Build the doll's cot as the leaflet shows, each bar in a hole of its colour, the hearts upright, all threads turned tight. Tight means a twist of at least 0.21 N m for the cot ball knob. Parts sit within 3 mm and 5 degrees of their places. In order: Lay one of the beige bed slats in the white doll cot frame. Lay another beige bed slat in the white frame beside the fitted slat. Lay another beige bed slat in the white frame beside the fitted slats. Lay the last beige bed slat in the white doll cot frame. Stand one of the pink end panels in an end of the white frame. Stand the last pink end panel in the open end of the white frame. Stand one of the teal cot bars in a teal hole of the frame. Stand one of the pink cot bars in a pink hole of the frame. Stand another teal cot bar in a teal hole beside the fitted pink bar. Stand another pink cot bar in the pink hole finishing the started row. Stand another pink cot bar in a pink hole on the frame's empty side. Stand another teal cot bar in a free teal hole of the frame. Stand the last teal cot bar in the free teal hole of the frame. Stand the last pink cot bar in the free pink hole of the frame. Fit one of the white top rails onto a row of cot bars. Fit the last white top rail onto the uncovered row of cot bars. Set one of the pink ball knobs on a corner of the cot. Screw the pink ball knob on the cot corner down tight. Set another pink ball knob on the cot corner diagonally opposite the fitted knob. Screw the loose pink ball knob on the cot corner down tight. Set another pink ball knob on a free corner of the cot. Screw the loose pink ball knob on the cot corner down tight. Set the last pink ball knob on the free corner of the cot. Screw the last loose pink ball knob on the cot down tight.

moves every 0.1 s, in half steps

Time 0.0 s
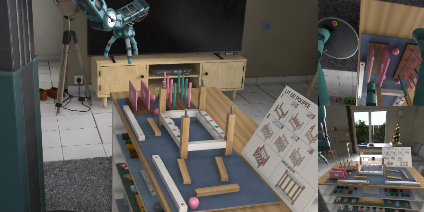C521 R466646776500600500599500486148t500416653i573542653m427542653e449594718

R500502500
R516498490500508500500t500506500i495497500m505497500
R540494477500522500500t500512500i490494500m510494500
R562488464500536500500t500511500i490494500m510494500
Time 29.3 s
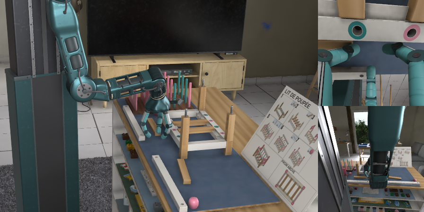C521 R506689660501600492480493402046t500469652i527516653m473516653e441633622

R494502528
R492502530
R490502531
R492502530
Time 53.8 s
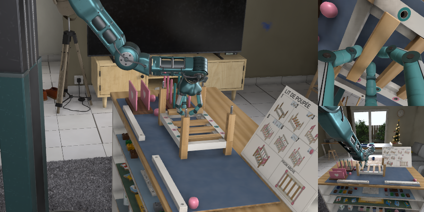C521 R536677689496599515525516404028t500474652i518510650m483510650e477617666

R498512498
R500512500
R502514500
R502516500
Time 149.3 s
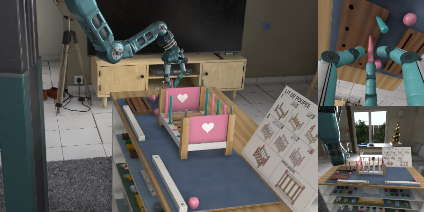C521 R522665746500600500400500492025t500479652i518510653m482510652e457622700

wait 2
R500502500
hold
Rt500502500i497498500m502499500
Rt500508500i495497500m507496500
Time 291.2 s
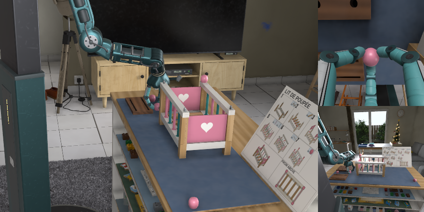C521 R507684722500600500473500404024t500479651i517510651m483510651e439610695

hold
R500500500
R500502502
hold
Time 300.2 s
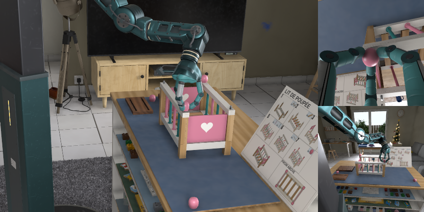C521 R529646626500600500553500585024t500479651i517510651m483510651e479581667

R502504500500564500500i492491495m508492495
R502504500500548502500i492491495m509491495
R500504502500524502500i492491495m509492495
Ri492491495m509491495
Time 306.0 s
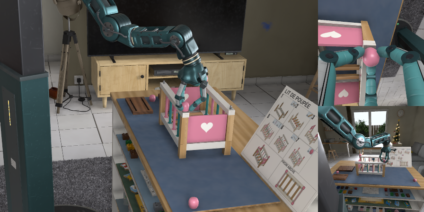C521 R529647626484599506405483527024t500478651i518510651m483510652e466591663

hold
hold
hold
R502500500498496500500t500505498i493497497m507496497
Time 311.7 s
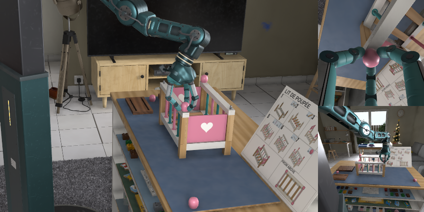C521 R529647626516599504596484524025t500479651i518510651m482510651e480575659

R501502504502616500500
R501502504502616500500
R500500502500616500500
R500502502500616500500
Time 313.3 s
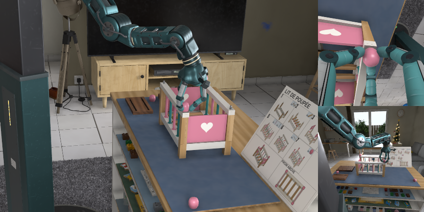C521 R529647626484599505403483519025t500479651i518510651m483510651e466590662

R500502498496568499500
R500502500498524498500
hold
hold
R500502500496496501500t500507497i491496496m508495496
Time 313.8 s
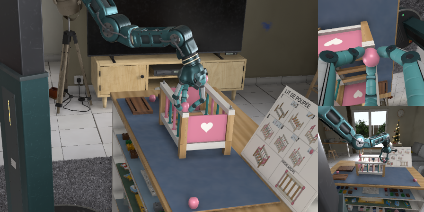C521 R529647626486599507409484538024t500479651i518510651m483510651e466591664

R500500500498484500500t500502499i497499499m503498499
R500502502498446500500t500499500i501500500m499500500
R500502502498408500500t500499500m499501500
R500502502498390498500t500499500i501501500m498501500
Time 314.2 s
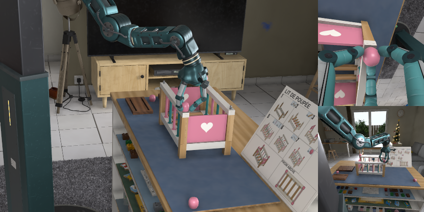C521 R529647626483599503402483513028t500477651i520511652m482510651e466590662

R500500500500386498500t500499500
R500502500500386500500
R502502500500388500500
R502502500502388500500
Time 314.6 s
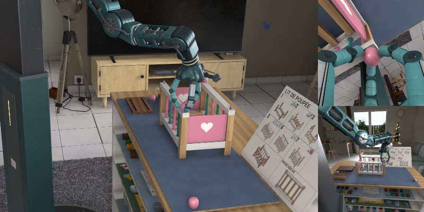C521 R529647626489599488433483428031t500476652i521512652m481511651e470585658

R500500500502388500500t500501500i499499499
R500500500500388498500
R500502500500386500500
R498502498500388500500
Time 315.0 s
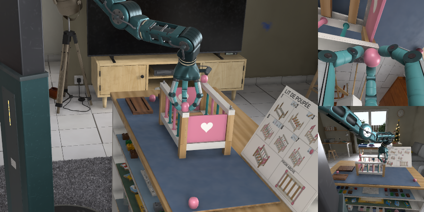C521 R529647626502599484510484402030t500477652i520512651m480511651e476576655

R500502498500388500500
R500502500500388500500
R502500500500386500500
R502502500500388500500
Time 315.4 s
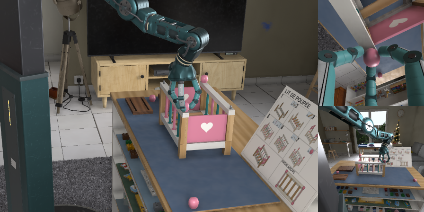C521 R529647626514599491580483443030t500477652i520512651m480511651e481569655

R502502500500388502500
R502504500500388500500
R502504498500386500500
R502504500498386500500
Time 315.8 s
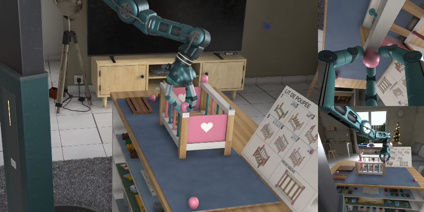C521 R529647626516599504596484522030t500477652i520512651m480512651e481574659

R504502499498388500500
R502502500500388500500m501500499
R502502500500388498500
R502502500500388498500
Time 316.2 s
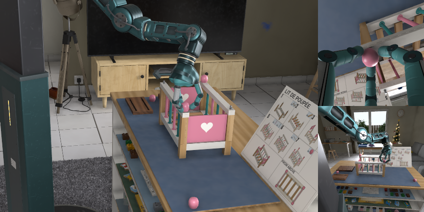C521 R529647626508599515547484587030t500476652i520512651m480511651e475583664

R502502500500388500500t500500499
R502504500500388500500
R502504502500388498500
R500502502500388498500
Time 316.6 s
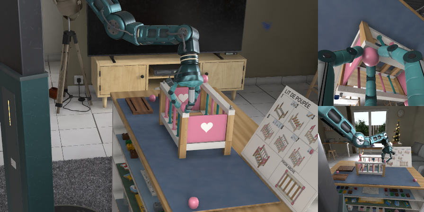C521 R529647626496599516477483596030t500476651i520512651m481511651e469589665

R500502500498394500500
R500502500498434500500t500501500
R500502498500476498500
hold
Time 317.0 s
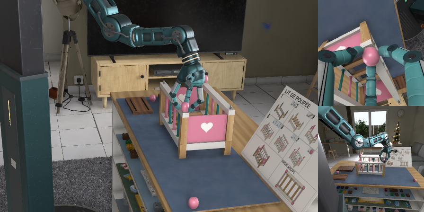C521 R529647626488599510425484565030t500476651i520512651m481511651e466591665

hold
Rt500499501i500500501m499501502
Rt500502501i498499501m501500502
Rt500502501
Rt500503501i497498501m503498501
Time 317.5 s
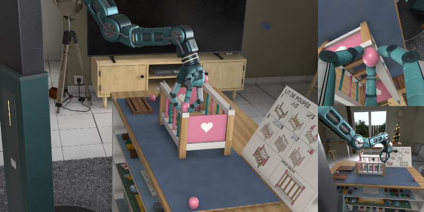C521 R529647625489599510426485565028t500477653i519511653m481511653e466591665

Rt500501500i498499499m502499499
Rt500504498i494496497m506496497
R500504502500506502500t500505497i492496496m507496496
R500504500500534502500t500507497i492495496m508495496
R500502498500566500500
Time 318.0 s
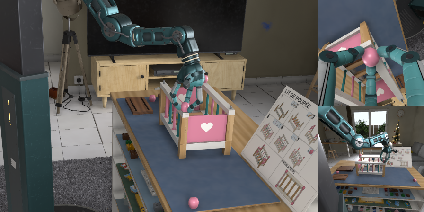C521 R529647626489599512433484572026t500478652i518510652m482510652e467591665

R498502498500592500500t500506498m507496497
R498502500500608500500
R498502500500614500500t500506497i492495496m508495496
R498502500500616500500t500507497i491494496m509495496
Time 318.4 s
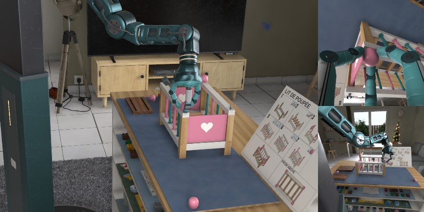C521 R529647625501599516501484599025t500478652i518510652m482510652e471588665

R498502500500616502500t500508497i489493495m510494495
R498502502500616502500t500509496i489493494m511493494
R498502502500616500500
R498502502500616500500
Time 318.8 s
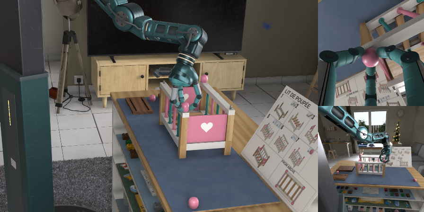C521 R529647626513599510576484562025t500479651i517510651m482510652e478579662

R498502502500616500500
R498502502500616500500
R498500502502616500500
R500500502502616500500
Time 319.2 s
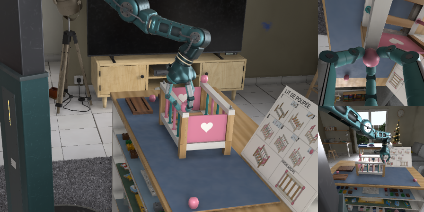C521 R529647626516599497597483482025t500479651i517510651m482510652e482571657

R500502502500616502500
R500502502500616500500
R502502502500616498500
R502502502502616498500
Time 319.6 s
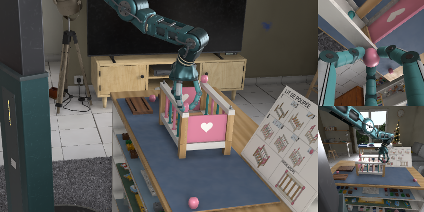C521 R529647626509599486557484420025t500479651i518510651m482510652e480571654

R502502502502616498500
R502502502500616498500
R504502499500618498500
R504502499500618498500
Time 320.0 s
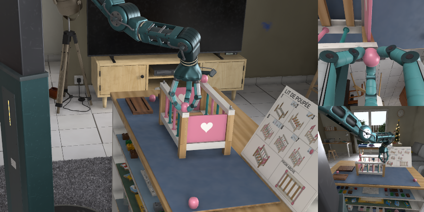C521 R529647626495599485476484404025t500479651i518510651m483510651e473580656

R502502500498616498500
R502502500498616498500
R502502498498618498500
R502502498498618498500
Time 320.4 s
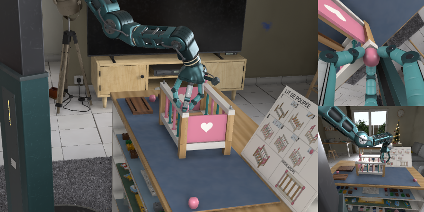C521 R529647626484599494411483457024t500479651i518510651m483510651e468588660

R500500498496616499500
R500502498496608499500
R502502500496570499500
hold
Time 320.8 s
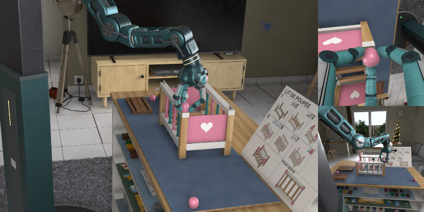C521 R529647626484599507408483534025t500479651i518510651m483510651e466591664

R502500500498504498500
hold
Rt500506498i491494496m507495497
R500500500497494497500t500502499i497498499m503498499
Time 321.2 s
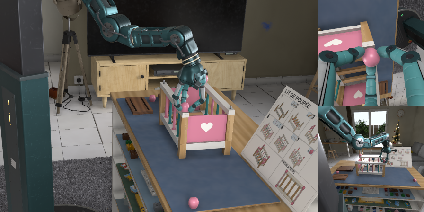C521 R529647626485599507409484539025t500478651i518510652m483510652e466591664

R500500502497484495500t500499500i501500500m499500500
R500502502497448497500t500499500i501501500
R500502502497408497500t500498500i501501500m498501500
R500502500497390497500
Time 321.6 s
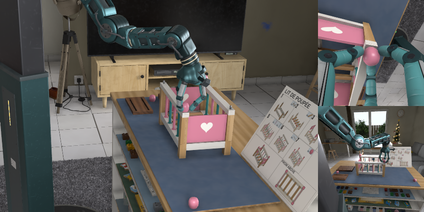C521 R529647626487599498401487492030t500476651i521512652m481511652e464592663

R500502500498388498500i500500499
R502500500498388498500t500501500
R502502500498386498500
R500502500498386500500
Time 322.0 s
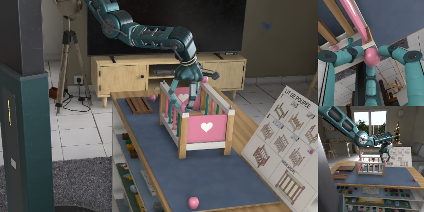C521 R529647626494599488441487421030t500477651i521512651m480511652e468587658

R500502500498388500500
R500500500498388500500
R500502500496388501500
R500502500496388501500
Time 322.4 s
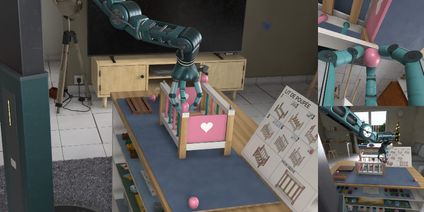C521 R529647626506599485520484403030t500477651i521512651m480512652e475577655

R500502500497388503500
R500500500497388503500
R500502500497386503500
R502502498497388503500
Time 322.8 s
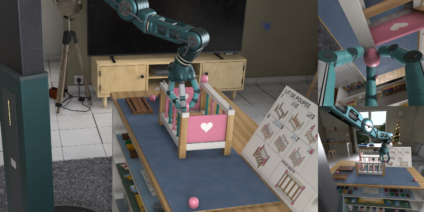C521 R529647626514599492586483451030t500477651i521512651m480512652e481570655

R503502497496388501500
R502502500496388501500
R502502500495388503500
R502502500495388503500
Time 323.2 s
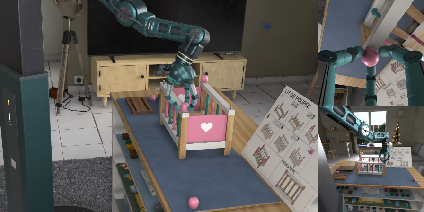C521 R529647626516599502593484532031t500476652i521512651m480512652e480576660

R502504500497386503500
R502504500496386501500
R502502500494388501500
R502502500495388503500t500501499
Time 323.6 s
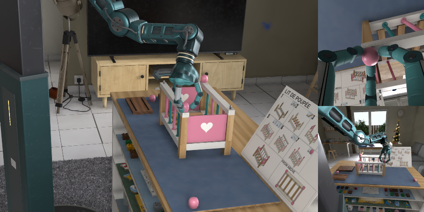C521 R529647626509599510538488592031t500476652i521512651m480512652e473586666

R502502502497388503500
R502504502496388501500
R500504500496388501500
R500502500497388503500
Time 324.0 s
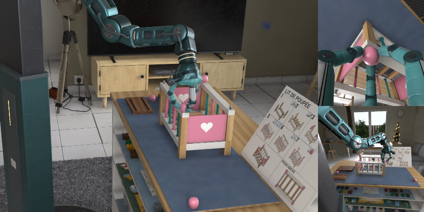C521 R529647626498599510456490589031t500476651i521512651m480512652e466593668

R500502500497394503500
R500502500496434501500
R500502500498476498500
hold
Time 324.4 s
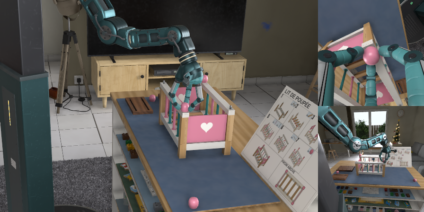C521 R529647626494600506425491565031t500477651i521512651m480512652e463594667

hold
Rt500499502i502501501m501499501
Rt500501502m502499501
Rt500502501
Rt500502499i497498499m504498498
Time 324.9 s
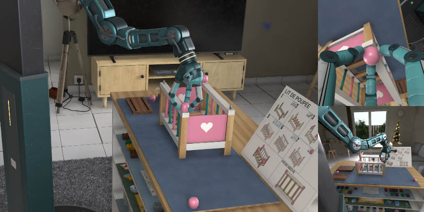C521 R529647626494600506425491565030t500477653i523513652m481511653e463595667

Rt500510496i486492495m513492494
Rt500517492i477486488m522487487
R500502498500502500500
R500502498500516500500
